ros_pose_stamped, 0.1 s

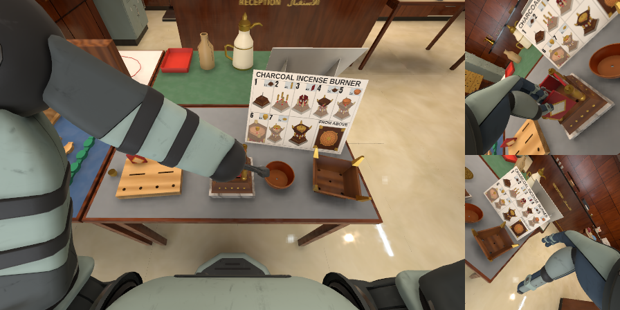R 307 -472 418, 0 0 -100, 100 0 0, 81, tips 13 -11 103, 20 89 104, 5 90 105, -9 34 55. L 409 3 198, 0 0 -100, -100 1 0, 1, tips 13 -32 104, 19 -45 105, 5 -45 105, -8 -36 47. Base. Head 0 55. Camera 126 -1 656, 57 0 -82, 0 -100 0
right_pose: {position: {x: 0.3067, y: -0.4722, z: 0.4177}, orientation: {x: -0.707, y: -0.707, z: 0.001, w: 0.002}}
right_gripper: {position: 0.0806}
right_thumb: {thumb_x: 0.0126, thumb_y: -0.0106, thumb_z: 0.1032}
right_index: {index_x: 0.0197, index_y: 0.0889, index_z: 0.1043}
right_middle: {middle_x: 0.0054, middle_y: 0.0896, middle_z: 0.1053}
right_ring: {ring_x: -0.0086, ring_y: 0.0338, ring_z: 0.0554}
left_pose: {position: {x: 0.4088, y: 0.0029, z: 0.1975}, orientation: {x: 0.705, y: -0.709, z: 0.002, w: 0.001}}
left_gripper: {position: 0.0005}
left_thumb: {thumb_x: 0.0127, thumb_y: -0.0318, thumb_z: 0.1041}
left_index: {index_x: 0.0192, index_y: -0.0451, index_z: 0.1054}
left_middle: {middle_x: 0.0047, middle_y: -0.0448, middle_z: 0.1051}
left_ring: {ring_x: -0.0083, ring_y: -0.0359, ring_z: 0.0466}
base: {forward: 0.0000, left: 0.0000, turn_left: 0.000}
head: {pan: 0.002, tilt: 0.966}

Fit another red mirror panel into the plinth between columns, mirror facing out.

right_pose: {position: {x: 0.3048, y: -0.4730, z: 0.4177}, orientation: {x: -0.707, y: -0.707, z: 0.000, w: 0.001}}
right_thumb: {thumb_x: 0.0125, thumb_y: -0.0103, thumb_z: 0.1033}
right_index: {index_x: 0.0198, index_y: 0.0890, index_z: 0.1043}
right_middle: {middle_x: 0.0055, middle_y: 0.0896, middle_z: 0.1053}
right_ring: {ring_x: -0.0086, ring_y: 0.0338, ring_z: 0.0553}
left_pose: {position: {x: 0.4080, y: 0.0027, z: 0.1729}, orientation: {x: 0.705, y: -0.709, z: 0.003, w: 0.000}}
left_gripper: {position: 0.0000}
left_thumb: {thumb_x: 0.0162, thumb_y: -0.0527, thumb_z: 0.0951}
left_index: {index_x: 0.0173, index_y: -0.0349, index_z: 0.1011}
left_middle: {middle_x: 0.0048, middle_y: -0.0353, middle_z: 0.1000}
left_ring: {ring_x: -0.0083, ring_y: -0.0359, ring_z: 0.0465}
base: {forward: 0.0000, left: 0.0001, turn_left: 0.000}
head: {pan: 0.000, tilt: 0.965}
